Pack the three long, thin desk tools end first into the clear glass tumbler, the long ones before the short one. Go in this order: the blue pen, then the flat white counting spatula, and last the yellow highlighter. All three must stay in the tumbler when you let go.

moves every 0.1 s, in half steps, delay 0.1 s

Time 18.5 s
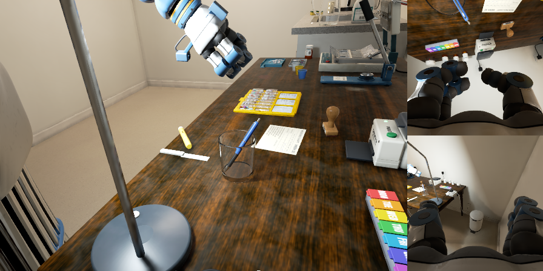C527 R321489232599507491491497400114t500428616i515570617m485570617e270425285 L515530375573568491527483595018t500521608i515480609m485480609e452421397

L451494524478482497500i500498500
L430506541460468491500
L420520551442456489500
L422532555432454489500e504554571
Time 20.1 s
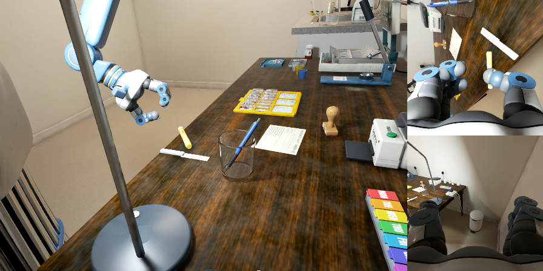C527 R321489232599507491491497400114t500428616i515570617m485570617e270425285 L463567406571569490433564463023t500524608i515478609m485478610e455460426

L473540476459448534500e506506495
L481526465472460526500
L489514463484474516500
L495506479493488507500
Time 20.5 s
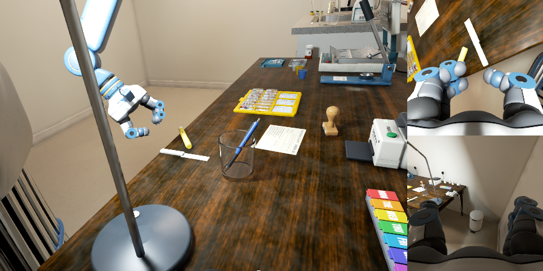C527 R321489232599507491491497400114t500428616i515570617m485570617e270425285 L459574400559580493439539431023t500524608i515478609m485478610e457462424

hold
L500500500
hold
L506504499
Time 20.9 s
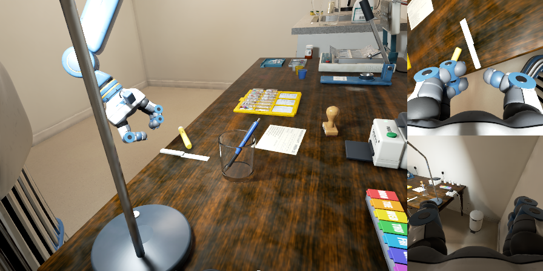C527 R321489232599507491491497400114t500428616i515570617m485570617e270425285 L458574399559581493440538430023t500524608i515478609m485478610e457463424

L521514498
L537526497
L547534496
L547536496500502500500
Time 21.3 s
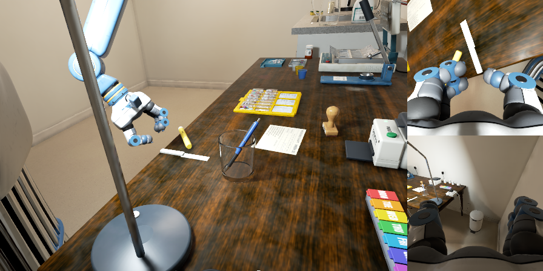C527 R321489232599507491491497400114t500428616i515570617m485570617e270425285 L465579398559581493440538430023t500524608i515478609m485478610e459465421

L535532495
L524528497
L514526498
L508522499t500496500i500504500m500504500
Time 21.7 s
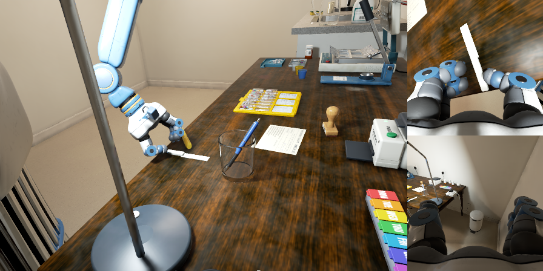C527 R321489232599507491491497400114t500428616i515570617m485570617e270425285 L471586397559581492439538430023t500524608i515478609m485478610e461470419

L504512501t500495500i500505500m500505500
L502506501t500495500m500505500
Lt500495501i500505500m500505500
L502504501t500496501i500505500m500506500
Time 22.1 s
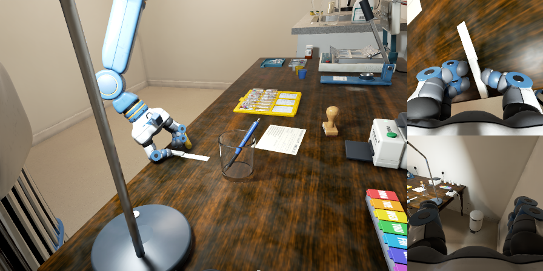C527 R320489232599507491491497400114t500428616i515570617m485570617e270425285 L472588397559581492439537430014t500518607i515482610m485482610e462472419

L500506500t500496501i500505501m500506500
Lt500496501i500507502m500507502
L500504503502500501500t500496501i500507502m500507502
Lt500501501i500507500m500500499
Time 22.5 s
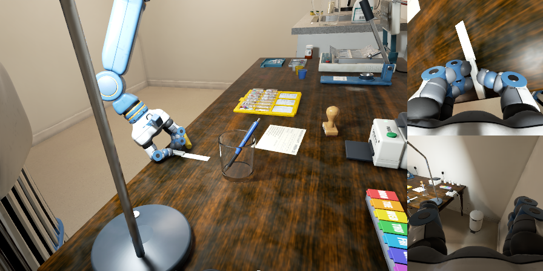C527 R320489232599507491491497400114t500428616i515570617m485570617e270425285 L472588397559581492439538430004t500513608i515487611m485487611e462472419

Lt500499499i500501499m500502499
Lt500497497i500501497m500503497
Lt500496497i500501497m500506497
Lt500495497i500502498
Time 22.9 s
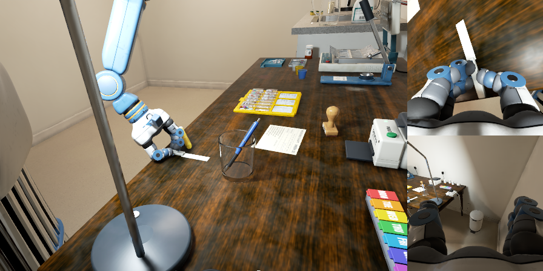C527 R320489232599507491491497400114t500428616i515570617m485570617e270425285 L472588397558581493439538430002t500513608i515491610m485486611e462472419

hold
hold
hold
L503502502
L503496502
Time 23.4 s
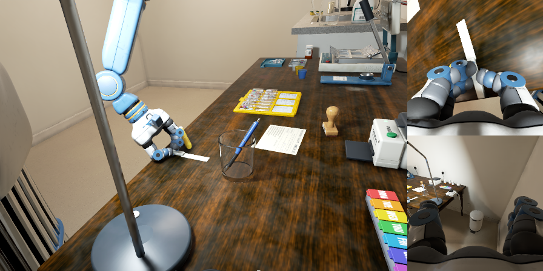C527 R320489232599507491491497400114t500428616i515570617m485570617e270425285 L472588397558581493439538430000t500513608i515493609m485486611e462472419

L502488501
L500478500t500497498
L500470500t500499499i500499501m501505497
L500462500
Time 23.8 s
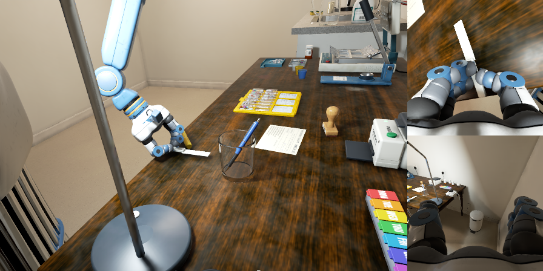C527 R321489232599507491491497400114t500428616i515570617m485570617e270425285 L472584397558581493439538430000t500512608i515493609m484487612e462468418

L500460500
L500464500i500499501
L500472500
L499486502
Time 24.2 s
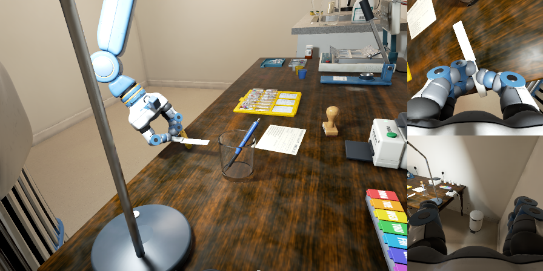C527 R321489232599507491491497400114t500428616i515570617m485570617e270425285 L472576397558581493439538430001t500513608i515492610m484488611e461460418

hold
L500500500
hold
L501492498501504498500
L504474498504512498500
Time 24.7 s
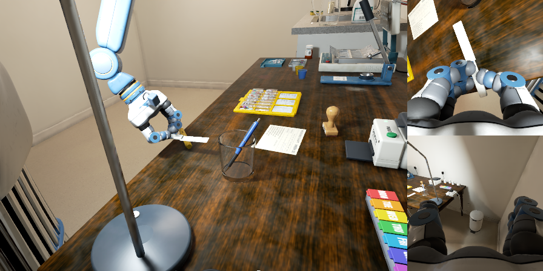C527 R321489232599507491491497400114t500428616i515570617m485570617e270425285 L472575397558581492438538431001t500513608i515492610m484488611e461459418

L510450497511522495500
L516428494520540492500
L523414492525554488500e483406468
L527416490530564485500m502504498e477408467
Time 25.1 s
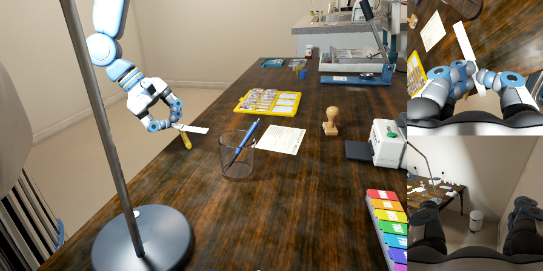C527 R321489232599507491491497400114t500428616i515570617m485570617e270425285 L475561396560579486425550457001t500513608i515492610m484488611e459443412

L531424487534568483500t500497498m502505497e477420464
L532432486534570480500i500501500
L534440487532570479500t500496497i500501499m502506496
L532450489533568477500i500502499
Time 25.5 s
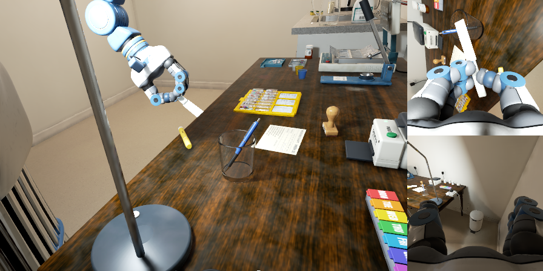C527 R321489232599507491491497400114t500428616i515570617m485570617e270425285 L482545393561575474425565514000t500513608i515492610m485488612e454427405

L532456489534566475500
L535462488533566474500
L536466487532568471500
L536470487531568470500
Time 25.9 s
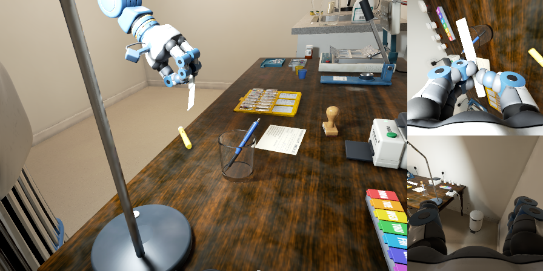C527 R321489232599507491491497400114t500428616i515570617m485570617e270425285 L489538391559572464453567557000t500513608i515493609m485488612e451422400

L536474487530566467500
L538480485529564466500
L538486485528564464500
L538490485527564462500
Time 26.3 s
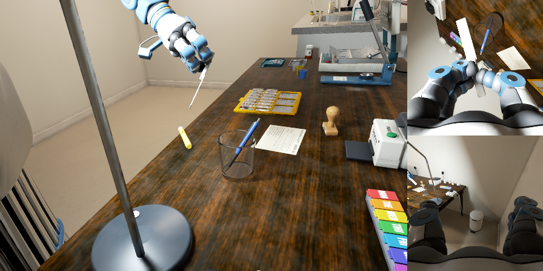C527 R321489232599507491491497400114t500428616i515570617m485570617e270425285 L497532387555568451506555583000t500513608i515494609m485488612e452422399

L540494484525564461500
L540502484524562458500e517528510
L540510484524560456500
L543520484521560456500
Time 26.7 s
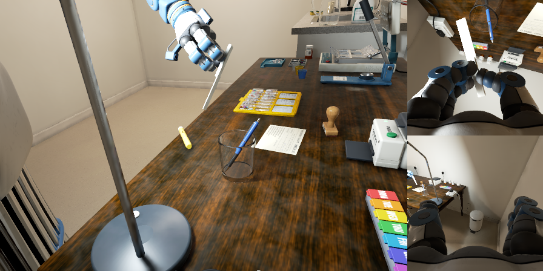C527 R321489232599507491491497400114t500428616i515570617m485570617e270425285 L507533384547562437565524572000t500513608i515494609m485488612e456428400

L543528481518554461500
L535534485512536472500
L524532490507520483500
L511516495t500497498i500499500m501506496
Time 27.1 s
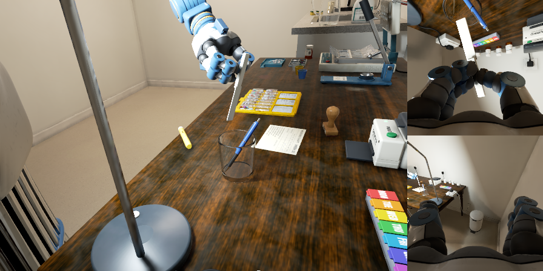C527 R321489232599507491491497400114t500428616i515570617m485570617e270425285 L515539380540559430587501550000t500513608i515494609m485488612e462438401

Lt500498499i500498501m501505497
hold
L499500502
hold
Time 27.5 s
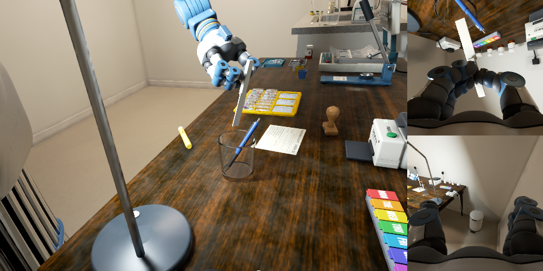C527 R321489232599507491491497400114t500428616i515570617m485570617e270425285 L515540380540559430587500550000t500513609i515492609m485488611e463439401

Lm500504497
L500512497
L498530489
L497544490
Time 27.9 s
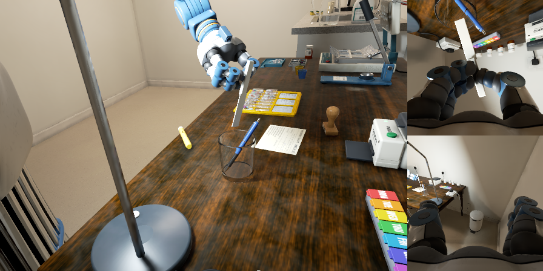C527 R320489232599507491491497400114t500428616i515570617m485570617e270425285 L515542380540559430587500550001t500513609i515492610m485488611e464441402

L496552499
L495556504
L493556503
L495552504
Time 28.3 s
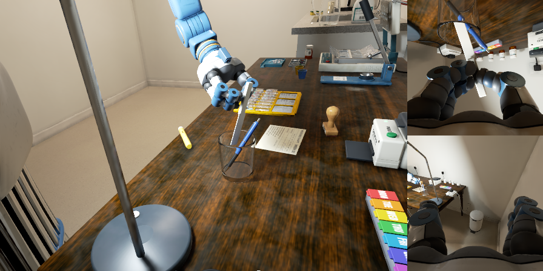C527 R321489232599507491491497400114t500428616i515570617m485570617e270425285 L514555379540559430587500550001t500513609i515492610m485488611e467451403

L496546502m501503498
L496528502t500499499m500501499
L497510500t500501500m500500499
Li500498498m500498498
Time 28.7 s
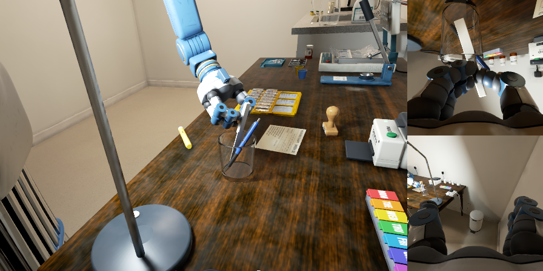C527 R321489232599507491491497400114t500428616i515570617m485570617e270425285 L513562380540559430587500550001t500514609i515492610m485488611e468457404

Lt500502500i500497498m500497499
Lt500504500i500495499m500496499
Lt500509500i500489501m500491500
Li500489502
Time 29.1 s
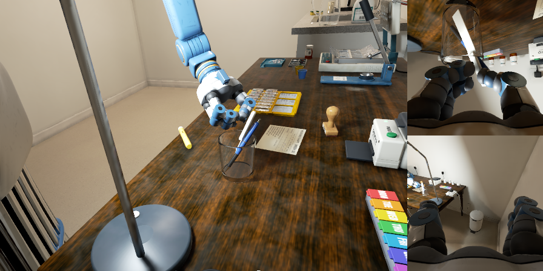C527 R321489232599507491491497400114t500428616i515570617m485570617e270425285 L513562380540559430587500550006t500516609i515489608m485486610e468457404

Lt500506499i500491501
hold
hold
hold
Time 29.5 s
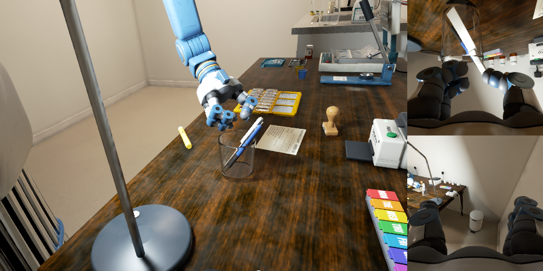C527 R321489232599507491491497400114t500428616i515570617m485570617e270425285 L513562380540559430587500550021t500523608i515479609m485479610e468457404

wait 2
L495488511497492508500e492486511
L485480521493478517500e487472515
L475482532486460527500
L471490538480444535500t500503500i500497500m500497499
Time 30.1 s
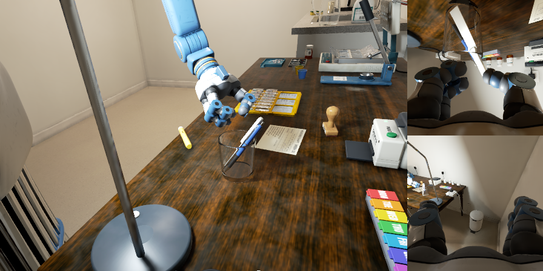C527 R321489232599507491491497400114t500428616i515570617m485570617e270425285 L511559383543560433580510560022t500523608i515479609m485479610e466453407

L468498541477436540500
L468502541474436540500i500497500m500497500
L466506545472436539500
L465510546471436538500
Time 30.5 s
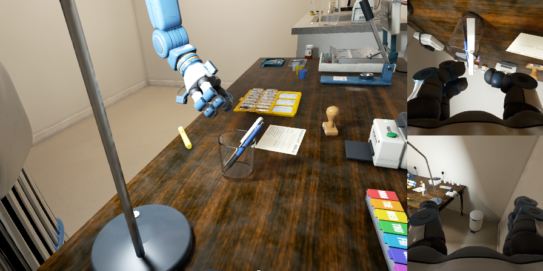C527 R321489232599507491491497400114t500428616i515570617m485570617e270425285 L504559391555563445536541583027t500525608i515477609m485476609e462449411

L462512547468436539500
L460514550465438539500
L458516553462440540500
L457520558460442540500
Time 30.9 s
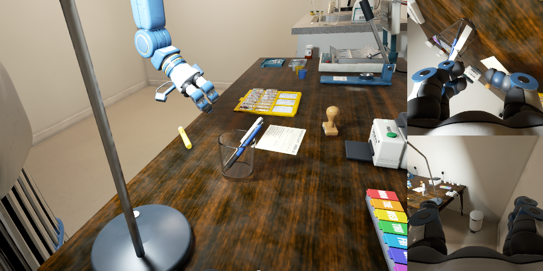C527 R321489232599507491491497400114t500428616i515570617m485570617e270425285 L494562404559568457474567570028t500526608i515476609m485476609e459449417

L453522563460446543500
L450524568458448546500
L447526572458452549500
L444528576460458553500
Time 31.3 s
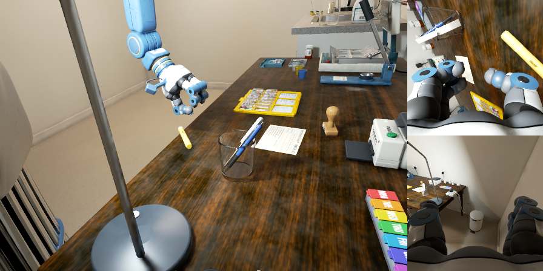C527 R321489232599507491491497400114t500428616i515570617m485570617e270425285 L483567419551574456430566529028t500526608i515476609m485476609e454452424

L443530577466466555500
L445528574473474552500
L457520560483482542500
L469512544490488527500
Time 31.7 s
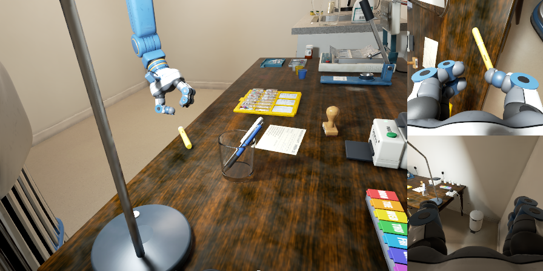C527 R321489232599507491491497400114t500428616i515570617m485570617e270425285 L472573433534579450409541502028t500526608i515476609m485476609e454461427

L484506523495494514500
L495502507499498504500e498504503
Le496494502
hold
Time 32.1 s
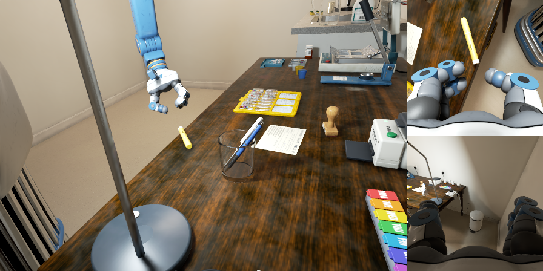C527 R321489232599507491491497400114t500428616i515570617m485570617e270425285 L469574437528581448405532498028t500526608i515476609m485476609e453462428

L500500500
L501502498
L508514486
L514526470
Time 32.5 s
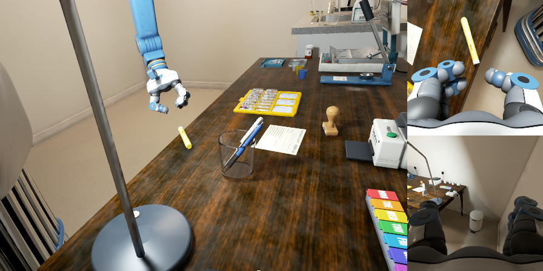C527 R321489232599507491491497400114t500428616i515570617m485570617e270425285 L470575436529581448405532498028t500526608i515476609m485476609e454463428

L519534459
L520538458500498500500
L517534465
L512528476
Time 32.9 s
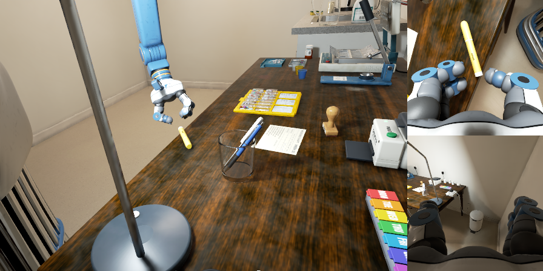C527 R321489232599507491491497400114t500428616i515570617m485570617e270425285 L474583427529581449405532497028t500526608i515476609m485476609e457468425

L508526486
L504524491
L502514494
hold
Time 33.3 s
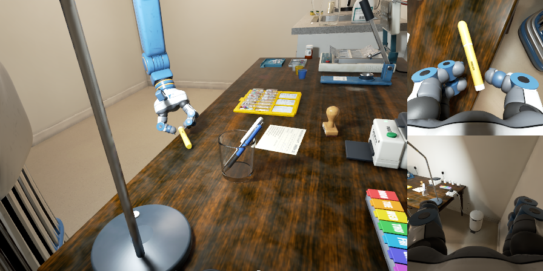C527 R321489232599507491491497400114t500428616i515570617m485570617e270425285 L475588425529581449405532497028t500526608i515476609m485476609e457472425

hold
Lt500497500i500503500m500503500
Lt500495500i500505500m500505500
hold
Lt500495500i500505500m500505500
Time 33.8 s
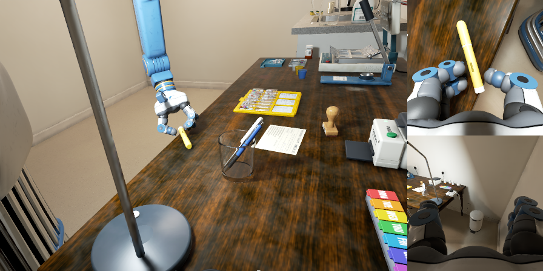C527 R321489232599507491491497400114t500428616i515570617m485570617e270425285 L475588425529581449405532497023t500523608i515478609m485478610e457472425

L502500501t500501500i500505500m500505500
Lt500501500i500505500m500505500
Li500505500m500505500
Li500505500m500506500
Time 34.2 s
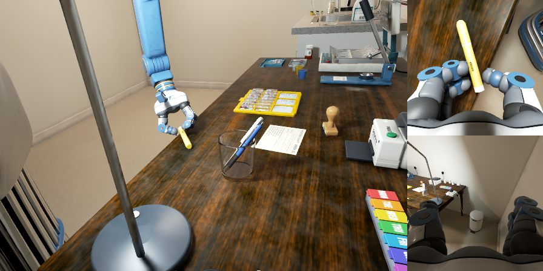C527 R321489232599507491491497400114t500428616i515570617m485570617e270425285 L475588425529581449405532497017t500523608i515484610m485483610e457472425

Li500506502m500507502
Li500506502m500507502
Li500507501m500507501
Lt500499500i500502499m500503499
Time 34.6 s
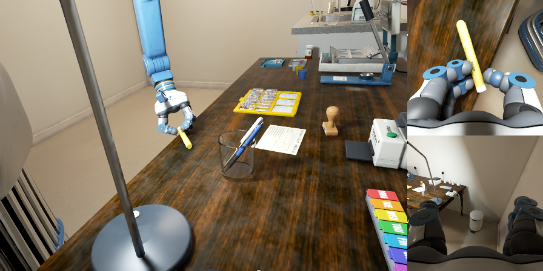C527 R321489232599507491491497400114t500428616i515570617m485570617e270425285 L475588425529581449405532497012t500523608i515488611m485489612e457472425

Lt500496498i500502497m499502497
Li499500498
Lm499501499
L501502498i499500501
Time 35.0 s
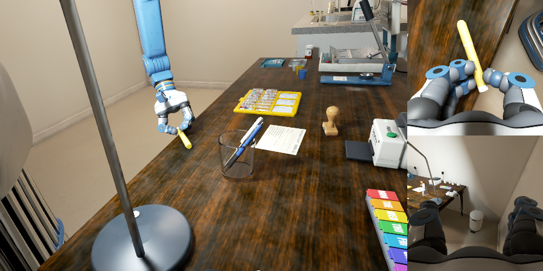C527 R321489232599507491491497400114t500428616i515570617m485570617e270425285 L475588425529581449405532497009t500522608i516491610m485491610e457472425

Lm501501500
L500504500t500498499i499501500
Lt500497499m501502500
L500506500i499501500m500502499
